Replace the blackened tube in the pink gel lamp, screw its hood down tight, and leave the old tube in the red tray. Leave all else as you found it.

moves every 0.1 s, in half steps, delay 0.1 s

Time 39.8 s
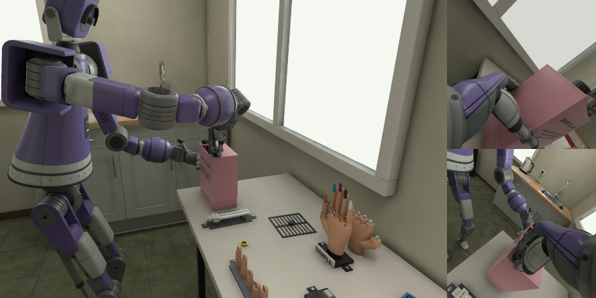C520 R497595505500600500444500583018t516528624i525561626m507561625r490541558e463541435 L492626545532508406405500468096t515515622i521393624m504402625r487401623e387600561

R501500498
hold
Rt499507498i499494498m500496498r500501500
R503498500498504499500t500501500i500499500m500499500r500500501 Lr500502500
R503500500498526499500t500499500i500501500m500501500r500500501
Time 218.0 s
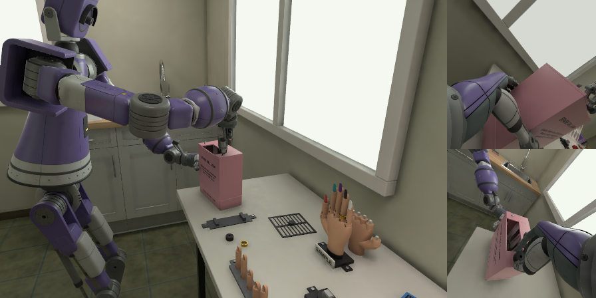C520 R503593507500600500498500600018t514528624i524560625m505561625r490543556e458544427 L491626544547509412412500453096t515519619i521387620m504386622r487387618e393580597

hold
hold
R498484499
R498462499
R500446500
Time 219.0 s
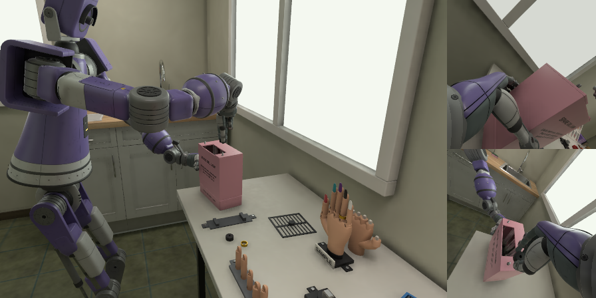C520 R503583506500600500498500600018t515528624i524560625m505560625r490543556e459540427 L491626544547509412412500453096t515519619i521387620m504386622r487387618e393580597

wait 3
R499522502
R499542502
R499548502
R500534500
R500520500
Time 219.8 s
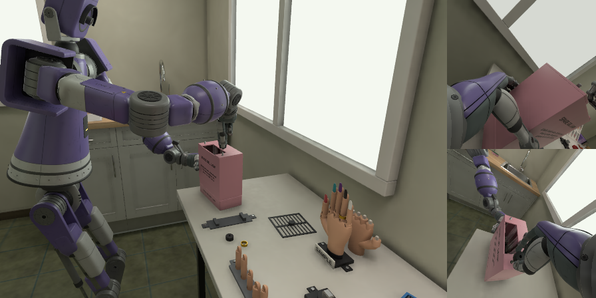C520 R503589507500600500498500600018t515528624i524560625m505560625r490543556e458543427 L491626544547509412412500453096t515519619i521387620m504386622r487387618e393580597

hold
hold
hold
R498504499
R498506499
R500510500
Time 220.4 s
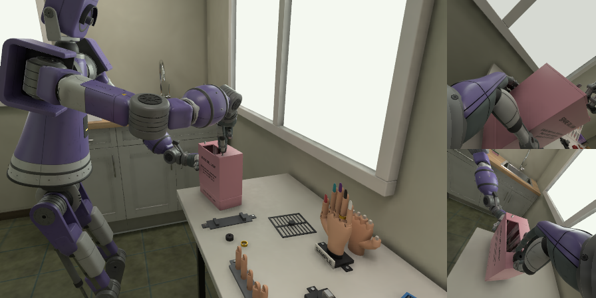C520 R503592507500600500498500600018t515528624i524560625m505560625r490543556e458544427 L491626544547509412412500453096t515519619i521387620m504386622r487387618e393580597

R500510500
R500508500
hold
hold
Rt503519495m501492497
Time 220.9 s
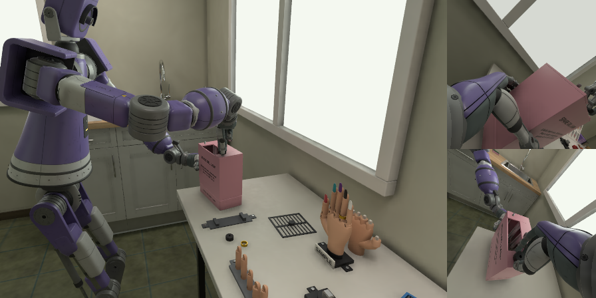C520 R503594507500600500498500600018t515528625i524560625m506560625r490543556e458545427 L491626544547509412412500453096t515519619i521387620m504386622r487387618e393580597

Rt503522493i498489496m500491496 Lt500499501i500504502m500504502r500503502
R500502500t504526491i498487496m500489495 Lt500496502i500506503m500506503r500505503
R500504500t503527490i498487495 Lt500496503i500506503m500506503r500505503
R500506500i497486495e502496501 Lt500496503i500505503m500506502r500506502
R500506500500502500500 Lt500497502i500504502m500505501r500506501
R500502500500514500500 Lt500500499i500499500m500505500
R499500502500532500500 Li500501500m500505500r500505500
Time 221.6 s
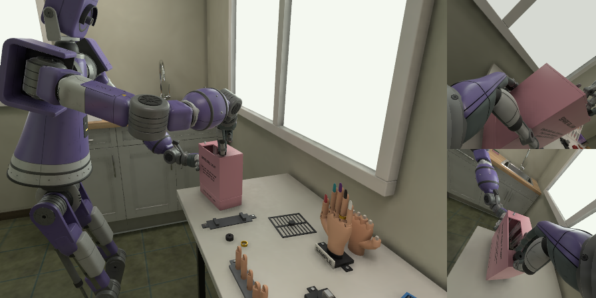C520 R503595507500600500499500600017t515529624i523560626m506561625r490543556e458545427 L491626544547509412412500453096t514518621i521391623m504395625r487395621e393580597

R500502500500558500500 Lm500505500r500505500
R500502500500578500500 Lm500505500r500505500
R500500500500588500500 Li500501500m500501500r500502500
R500500500500592500500 Lt500490503i500506502m500503500r500502500
R502502501500592500500 Lt501480505i500512504m500506501r500503501
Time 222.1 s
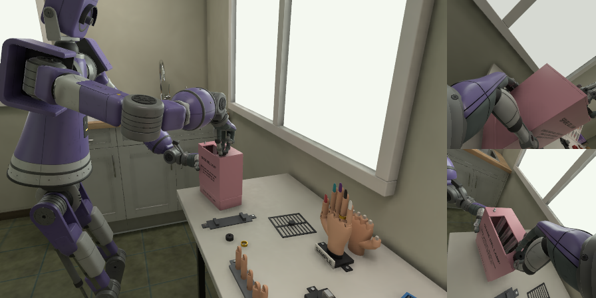C520 R503595507500600499550500587017t515529624i523560626m506561625r490543556e455544420 L491626544547509412412500453096t515517620i521392623m504400625r487400621e393580597

R502502501500602500500 Lt501475505i499514504m500508501r500504501
R502500501500606500500 Lm500508501r500505501
R502500501500610500500 Lt500476504i499516504m500511500
R502500501500612500500 Li500515504
R500500500500612500500
